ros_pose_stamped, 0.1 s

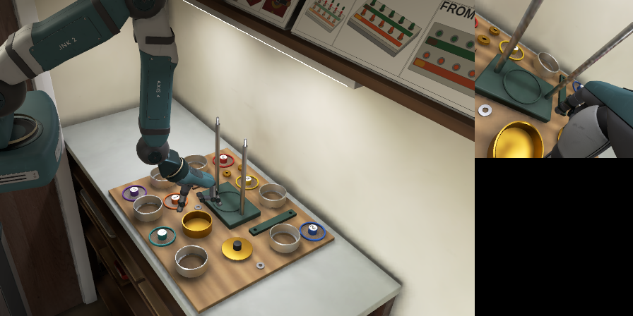R 467 0 103, 0 0 -100, 100 -4 0, 64, tips 15 -7 125, 15 100 125, 6 44 74. Base. Camera 242 -935 928, 27 77 -57, 95 -31 3
pose: {position: {x: 0.4674, y: -0.0001, z: 0.1028}, orientation: {x: -0.721, y: -0.693, z: 0.002, w: 0.002}}
gripper: {position: 0.0640}
thumb: {thumb_x: 0.0155, thumb_y: -0.0067, thumb_z: 0.1247}
index: {index_x: 0.0153, index_y: 0.1005, index_z: 0.1254}
middle: {middle_x: 0.0057, middle_y: 0.0440, middle_z: 0.0741}
base: {forward: 0.0000, left: 0.0000, turn_left: 0.000}

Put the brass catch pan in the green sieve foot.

pose: {position: {x: 0.4648, y: 0.0034, z: 0.0957}, orientation: {x: -0.718, y: -0.696, z: 0.000, w: -0.002}}
thumb: {thumb_x: 0.0153, thumb_y: -0.0073, thumb_z: 0.1245}
index: {index_x: 0.0148, index_y: 0.1007, index_z: 0.1255}
middle: {middle_x: 0.0057, middle_y: 0.0440, middle_z: 0.0749}
